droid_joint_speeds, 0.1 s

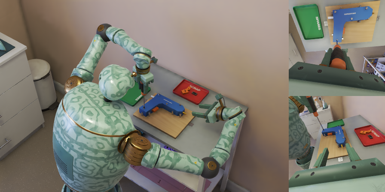R joints 83 46 -52 81 -80 105 -104, 565 -164 123, -24 88 -41, 96 27 0, 56. L joints 141 26 -87 116 -93 112 -127, 398 62 196, 0 0 -100, -5 -100 0, 31. Torso joints 148. Base. Camera -444 -1041 1514, 43 56 -70, 79 -61 0

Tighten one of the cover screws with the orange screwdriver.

[0.00, 0.00, 0.00, 0.01, 0.00, -0.01, 0.01, 0.50, 0.02, 0.04, -0.03, 0.00, 0.02, -0.03, -1.85, 1.00, 0.000, 0.000, 0.000, 0.00]
